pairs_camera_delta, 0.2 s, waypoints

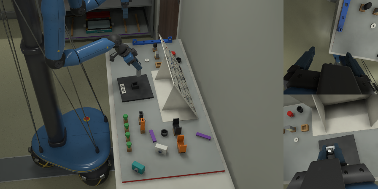R -17 -159 1876, 55 52 66, 19 69 -70, 23. L -109 -525 2148, -1 72 69, 13 69 -71, 94. Base. Camera 1348, 0 -72 -70

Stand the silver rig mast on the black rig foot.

R: position x=-18 y=+31 z=-6 rotation rx=-0.5 ry=+0.1 rz=-0.5 grip=-11 | L: position x=+1 y=+0 z=+1 rotation rx=+0.1 ry=+0.1 rz=-0.1 | base forward=+0 left=+0 turn_left=+0.0
